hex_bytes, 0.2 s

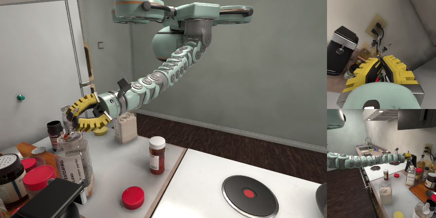R -193 173 343, -58 4 -81, -54 -77 35, 1. Camera 450, 1 39 92, 100 -2 0

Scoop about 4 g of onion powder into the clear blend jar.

7C28B17F57B88009D8FFF
